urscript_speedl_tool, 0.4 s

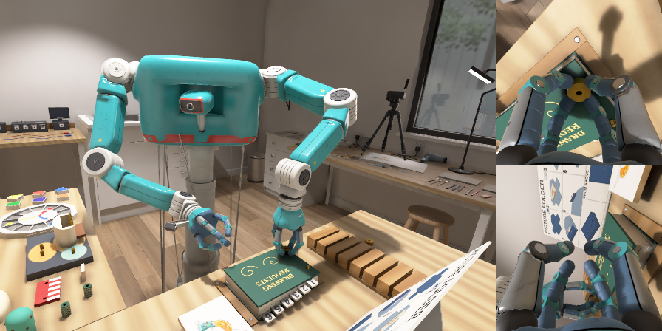R -45 368 589, 64 3 -77, 48 77 43, 20, tips 0 -17 123, 17 0 123, 0 17 123, -17 0 123. L 124 423 645, 1 100 0, 73 -1 69, 20, tips 0 18 123, 18 0 123, 0 -16 123, -16 0 123. Base. Camera 477, 1 29 96, 100 -5 0

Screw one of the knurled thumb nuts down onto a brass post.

speedl(in_tool([0.000, 0.000, 0.000, 0.00, 0.00, 0.00]), a=5) # right
rq_move(215) # right
set_thumb([0.000, 0.000, 0.000]) # right
set_index([0.000, 0.000, 0.000]) # right
set_middle([0.000, 0.000, 0.000]) # right
set_ring([0.000, 0.000, 0.000]) # right
speedl(in_tool([0.001, -0.002, 0.000, 0.00, 0.00, 2.07]), a=5) # left
rq_move(244) # left
set_thumb([0.000, -0.003, -0.003]) # left
set_index([-0.003, 0.000, -0.002]) # left
set_middle([0.000, 0.003, -0.005]) # left
set_ring([0.003, 0.000, -0.002]) # left
set_base([0.000, 0.000, 0.000])
